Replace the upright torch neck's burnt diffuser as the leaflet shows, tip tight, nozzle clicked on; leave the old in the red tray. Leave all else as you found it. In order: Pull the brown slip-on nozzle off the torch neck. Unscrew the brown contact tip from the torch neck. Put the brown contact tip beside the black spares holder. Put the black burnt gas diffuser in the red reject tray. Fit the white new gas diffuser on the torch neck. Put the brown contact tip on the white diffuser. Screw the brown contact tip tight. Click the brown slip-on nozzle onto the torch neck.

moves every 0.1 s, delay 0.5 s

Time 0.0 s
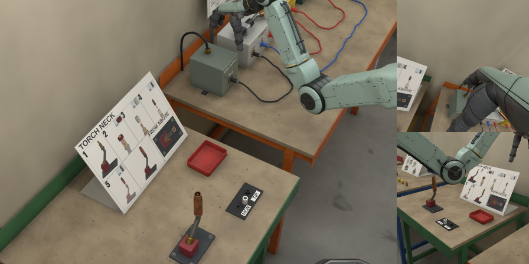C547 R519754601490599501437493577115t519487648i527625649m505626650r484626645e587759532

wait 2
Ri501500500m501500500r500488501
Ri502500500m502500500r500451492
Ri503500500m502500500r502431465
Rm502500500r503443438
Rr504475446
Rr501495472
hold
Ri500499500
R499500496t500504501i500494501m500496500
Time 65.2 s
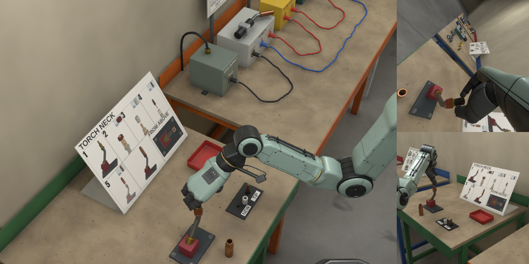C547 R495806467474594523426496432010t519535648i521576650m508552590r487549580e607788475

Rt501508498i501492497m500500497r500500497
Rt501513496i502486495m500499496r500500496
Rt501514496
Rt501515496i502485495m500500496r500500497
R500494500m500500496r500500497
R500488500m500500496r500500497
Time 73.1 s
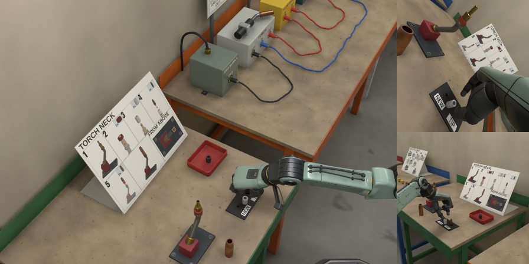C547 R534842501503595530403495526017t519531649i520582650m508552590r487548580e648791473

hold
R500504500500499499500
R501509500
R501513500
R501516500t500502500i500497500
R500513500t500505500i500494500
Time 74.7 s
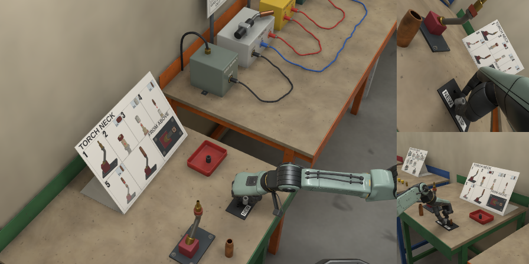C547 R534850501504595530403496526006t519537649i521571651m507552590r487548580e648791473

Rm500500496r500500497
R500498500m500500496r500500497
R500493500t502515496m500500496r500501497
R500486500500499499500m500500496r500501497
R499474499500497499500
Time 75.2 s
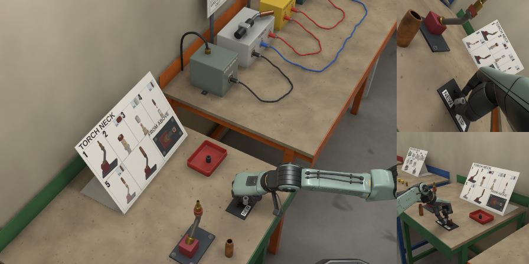C547 R534850501504595530403496526004t520538648i522570650m508552585r487548575e648791473

R497462498500494500500t503516495m500501497r500501497
R495455495500489500500
R492453493500485500500
R488455489500483500500m500501499r500502499
R484457486500482499500
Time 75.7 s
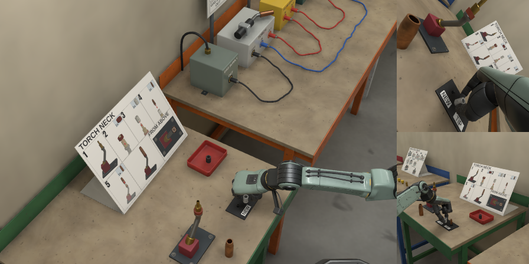C547 R534845501504595530403496524004t519538649i521570651m508552578r487549570e648791473

R479459482500481499500
R476463480499481499500
R473467477499482500500
R471470475499482500500
R469473473499481500500
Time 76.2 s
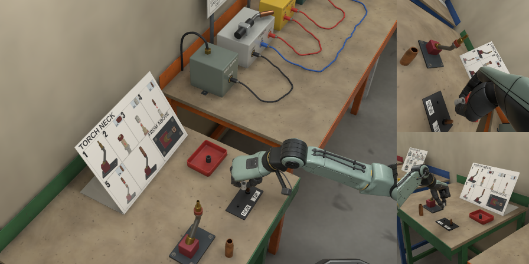C547 R529821497496595531400496499004t520538648i521570651m508554576r487551567e642792473

R467476473499482500500
R466481472500483499500
R467486472500484499500
R471494475499488500500
R477501480499492501500
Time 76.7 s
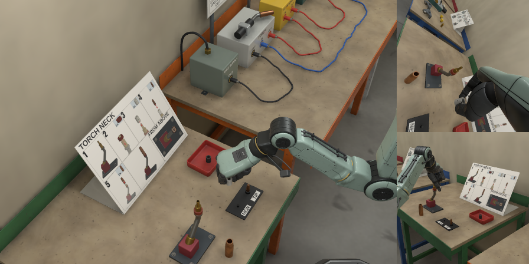C547 R515802484486595527406496465005t520538648i521570651m508554576r487552567e621791475

R487505488
R495507496
R498505500
R500503500
R500502500
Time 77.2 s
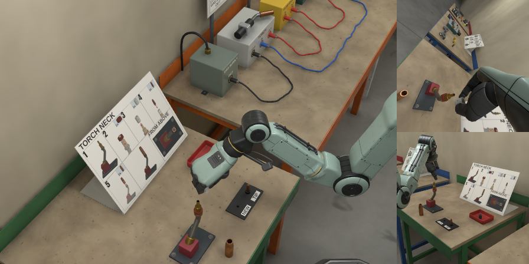C547 R498795470480595523420497440005t520538648i521570651m508554576r487552567e602787475

hold
hold
hold
hold
R500501500499500500500
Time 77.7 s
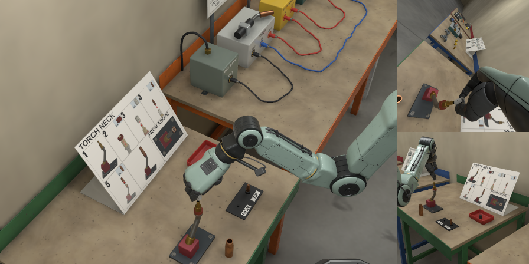C547 R495797467479595522421496439005t520538648i521570651m508554576r487552567e602787475

R500503500498500501500
R500505500498500502500
R500506500
R500506500
R500505499
R500505499
R500505500
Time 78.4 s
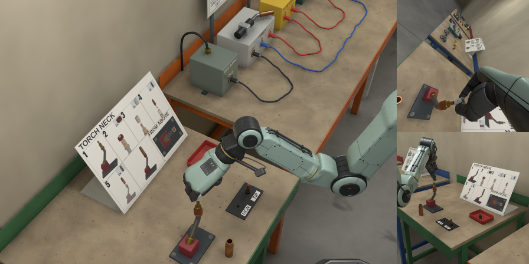C547 R495798467478595520421494439005t520538648i521570651m508554576r487552567e604787475

R500506500
R500506500
R500506500
R500505500
R500505500
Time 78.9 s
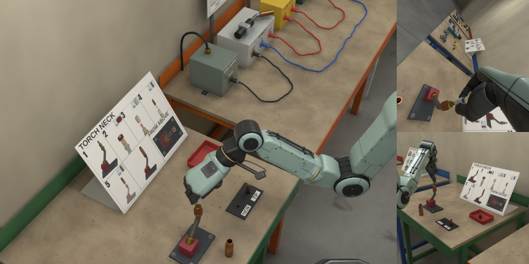C547 R495802467477595520421494439005t520538648i521570651m508554576r487552567e605788475

R500505500
R501506500
R500505500t502510497i502489496
R500502500500499501500t500502499i500497499
Rt500499500i500501500
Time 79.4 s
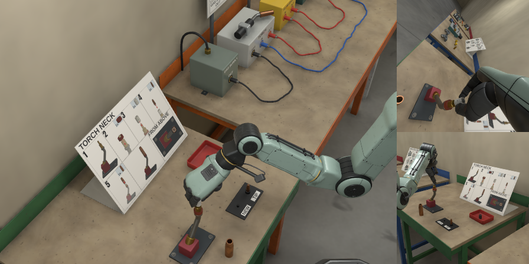C547 R495805467477595520421494439005t520538648i521570651m508554576r487552567e606788475

hold
Ri500501500
Rt500499500i500501500
Rt500497500i499504500
Rt501492500i499510499m500499505r500498504
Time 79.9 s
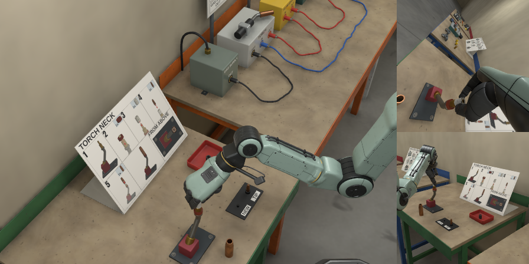C547 R495807467476595520422493438006t519537648i521571651m508554576r487552567e608788475

Rt500493500r500497507
Rt500497500i499505499m500499508r500497508
R500498500t500501500m500501505r500499507
R500492500t500502500i500499500m500502505r500500505
R501485501t500503500m499499506r500500504
R504479504499501499500r500500502
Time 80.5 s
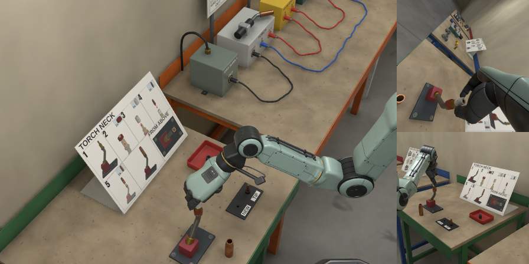C547 R495807467476595520422493438018t520530649i520580650m508553579r487550571e608788475

R509479511t499500500i500501500m500499503
R520486523498501498500t500501500i500499500
R530496533497502497500t500506499i500494499m500500499r500500499
R535505538495503497500t501512497i501488497m500499496r500500496
R536511539495503496500t500499500i500500501m500500501r500499500
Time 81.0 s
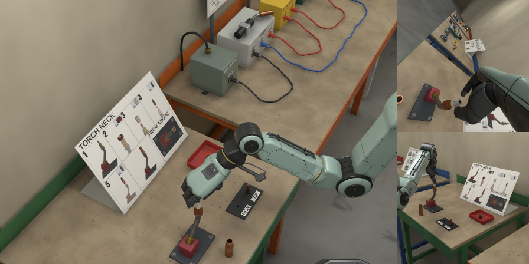C547 R496801468476595519421493439015t520532649i520581650m508552589r487549580e606788475

R535516539495503495500i499504501m500500502r500500502
R534520538495503495500
R533525537495504495500
R531529535495504495500
R529533532495503495500
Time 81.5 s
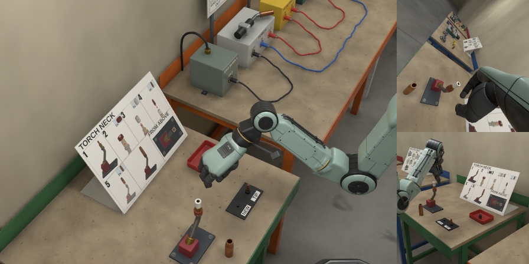C547 R512800485481597513419492442004t520540647i521574649m508552587r487548577e615790479

R526538529495503495500
R520543523496503495500
R515543517496503496500
R509538510498502497500
R505531505499501498500
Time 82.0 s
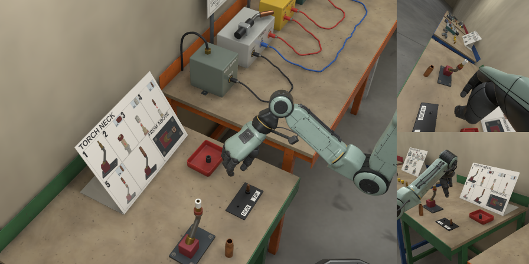C547 R529814504489599504415493448013t519533648i520579650m508552590r487549580e626791480

R502520502
R501510501
R500505500
hold
R500501500
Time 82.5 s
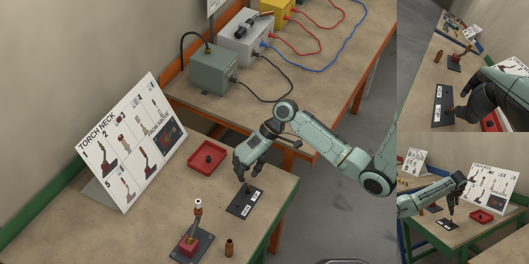C547 R537835512496600496412494452013t519533648i520579650m508552590r487549580e629792479

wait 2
R500504500
R500509500
R501515500501500500500
R501518500t500501500i500499500
R500514500t500505500i500496500
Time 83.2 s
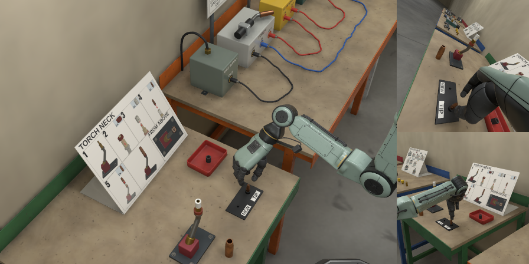C547 R537838512496600497412495452013t519533648i520579650m508552590r487549580e629792478

R500509500
Ri501496500
R500501500t500503500i501496500
Rt500503500i501496500
Rt500503500i500496500
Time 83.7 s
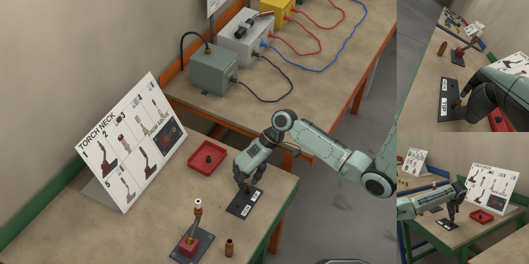C547 R537845512496600498412495452013t519534648i520578650m508552590r487549580e630792478

Rt500503500i500496500
Rt500503500i500496500
Rt500501500i500501500
Rt500504499i501495499m500500499r500500499
Rt501510497i502490496m500500496r500500496
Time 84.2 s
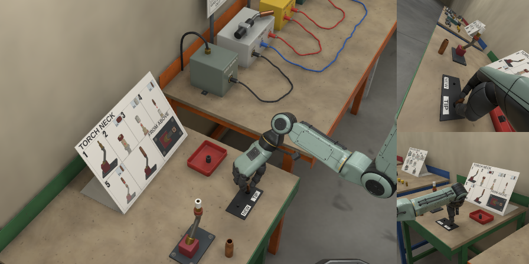C547 R537847512496600498412495452003t520540648i522572650m508552590r487549580e630792478

Rt501514495i502485494
R500499500i502487495m500500496r500500496
R500493500t502514496i502487496m500500496r500500497
R500485500m500500496r500500497
R499473499500498500500m500500496r500500497
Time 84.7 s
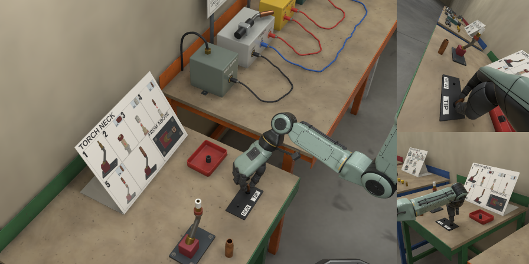C547 R537847512496600498412495452000t520542648i522569650m508552588r487549579e630792478

R497462497500496500500i502486495m500500496r500501497
R493453494500492500500
R489450489499489500500m500500497r500501497
R484451484499487500500
R479454479499485499500m500501497r500501497
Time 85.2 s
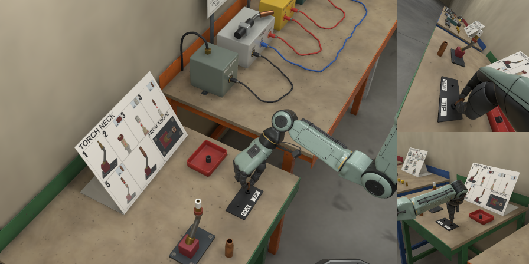C547 R537840512495600498413495451000t519543648i522568650m508552582r487549573e630792478

R474458474500485499500
R471461471499485500500
R469466468499485500500
R467471466499486500500
R465474464499486500500
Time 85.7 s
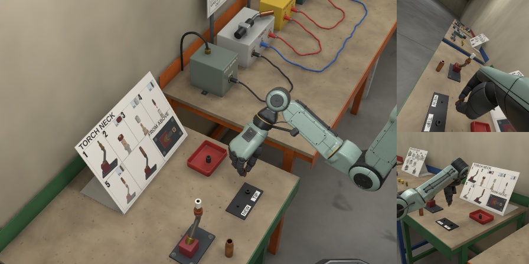C547 R530814505496600497425495434000t519543648i522568650m508553577r487550569e618790485

R465478464499486500500
R465483463499486500500
R465487464499488501500
R470495469499491501500
R477503476499495501500
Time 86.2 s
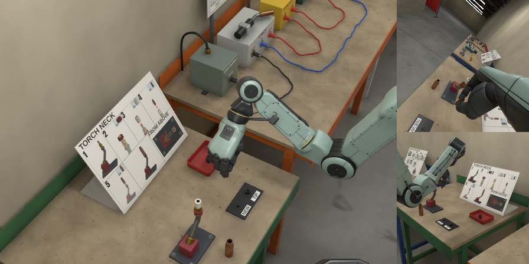C547 R513796487497600496446495416000t519543648i522568650m508554576r487551568e596783490

R487507486500498501500
R495507495
R499505499
R500503500
R500502500
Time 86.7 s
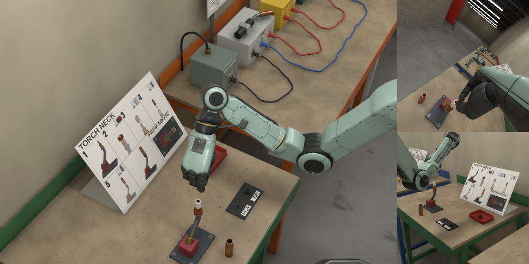C547 R496792469499600495463495407000t519543648i522568650m508554576r487551568e579774486

hold
hold
hold
hold
R500501500
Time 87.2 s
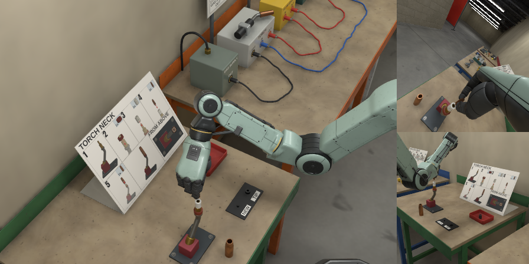C547 R495794468498600496464495407000t519543648i522568650m508554576r487551568e579775485

R500503500
R500505500
R501506500501500500500
R501506500
R500505500
R500505500
R500505500
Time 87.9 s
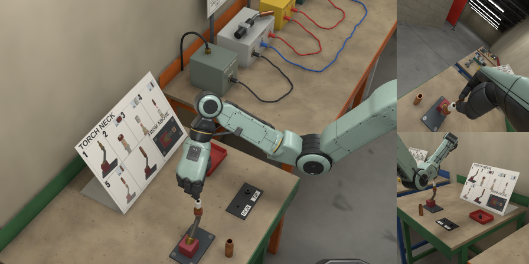C547 R495795468498600495463495407000t519543648i522568650m508554576r487551568e579775485

R500503500
hold
Rt503514495i502487495r500501500
R500501500500500499500
hold
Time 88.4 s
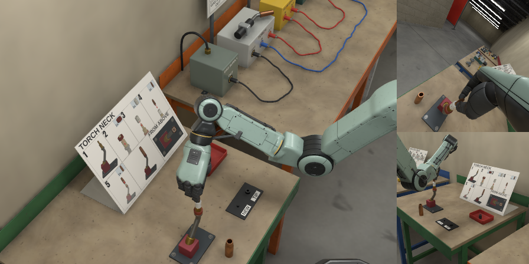C547 R495798468498600496464496407000t519543648i522568650m508554576r487551568e580776485

hold
R501501500500501500500
R500501500501502500500
R500501500501503499500
R500501500501504499500
R500501500501504499500
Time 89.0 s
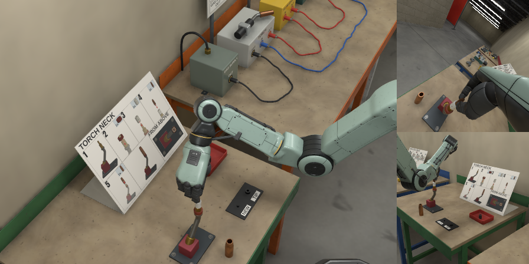C547 R495799468498600496464496407000t519543648i522568650m508554576r487552567e580775485

R500501500502504499500
R500501500502503500500
R500501500501503500500
R500501500500508500500
R500501500500515500500t504513496
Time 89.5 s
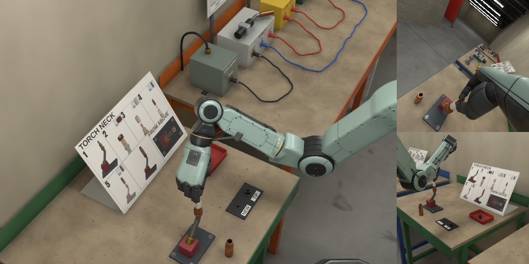C547 R495799468499600498459497409000t519543648i522568650m508554576r487552567e581776484

R500501500500518500500
R500501500500519500500
R500501500500523500500
R500501500500528500500
R501501500501533500500
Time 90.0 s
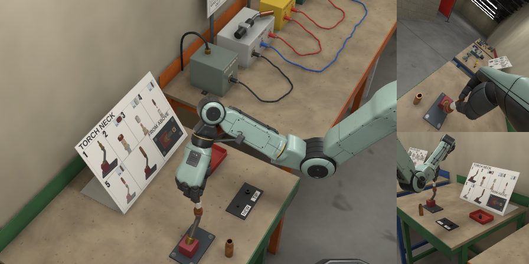C547 R495799468500600499448499414000t520543648i522568650m508554576r487552567e584778483

R501500500501538500500
R500500500500539500500
R500500500500539500500
R501500500501539501500
R500500500501539501500
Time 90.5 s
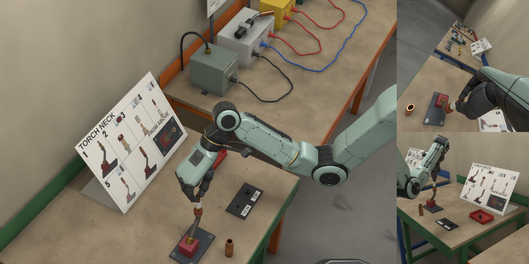C547 R495799468500600499416500446000t520543648i522568650m508554576r487552567e593783479

R500500500501539500500
R500500500501540500500
R500500500501541500500
R500500500500541500500
R500500500500538500500
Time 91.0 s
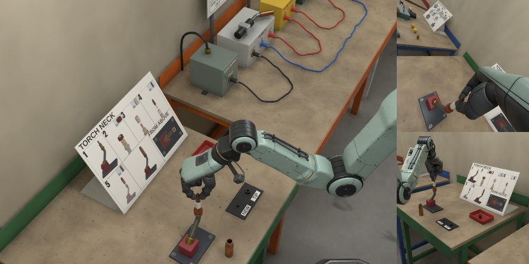C547 R495799468500600500401500516000t520543648i522568649m508554576r487552567e599786471

R500499500501532499500t502512496i502489496
R499499500501520499500t501505499i501496499
R499500500t500499500i500501500
R500500500500490500500
R500500500500476500500t501500500
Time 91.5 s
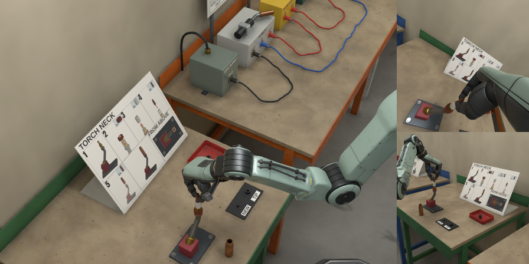C547 R495799468499600499440500580000t520543648i522568649m508554576r487552567e590781463

R500500501500466500500t501500500i500501500
R500500501500460500500t500498500i499502500
R500500500500459500500t500497500i499503500
R499499500499460500500
R499499500499460501500i500503500m500500502r500498505
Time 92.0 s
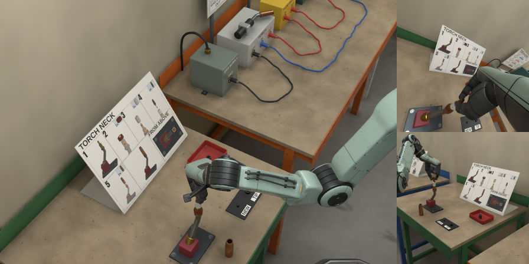C547 R495799468500600501450499587002t520541648i522570650m508554576r487552567e590781463

R500500500499461501500t500499500m500499509r500497508
R500500500499461500500t499499500i499502500m500499506r500497508
R500500500499461500500m500497506r500499506
R499500500499460500500m500498505r500500504
R499500500499460500500i500501500
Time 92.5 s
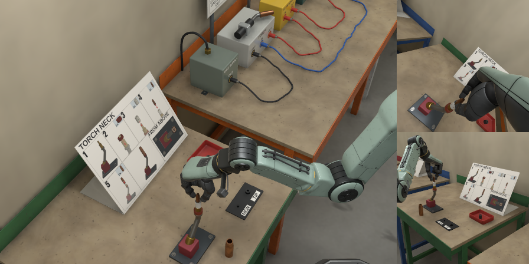C547 R495799468501600501405500530006t520538649i521573650m508554576r487552568e599785471

R499499500499459500500t500503500i500499500m499502504r500500502
R500499500499457500500t500505500i501496500
R500499500499457499500i500496500m500502502
R500500500499461499500t500504500i500496500
R500499500499466499500t500504500i500496500
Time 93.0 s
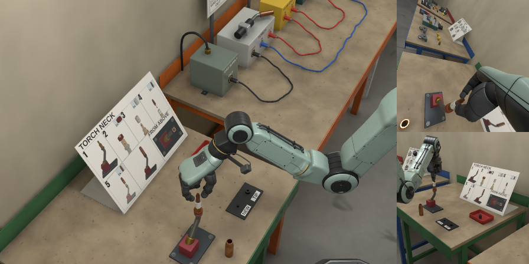C547 R495799468500600501410500456007t520537649i521575650m508550586r487548578e593783479

R500499500499479499500t500499500
Rt500501500i500499500
Rt500507498i501495498m500500499r500500499
Rt501513496i502490496m500499496r500500496
R500500500500502500500t501516494i502486495
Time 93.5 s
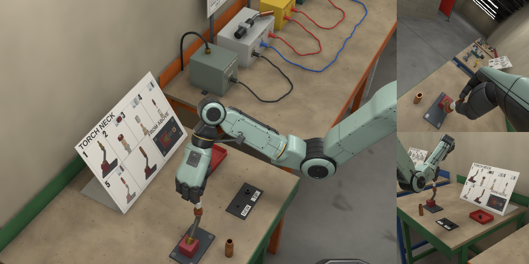C547 R495799468499600500466500406001t520542649i521571650m508553590r487548580e577774484

R500499500500512500500t502515495m500500496r500500496
R500499500500525500500m500500496r500500497
R500499500501536500500m500500496r500500497
R500499500501542500500m500500496r500500497
R500499500500543501500m500500496r500501497
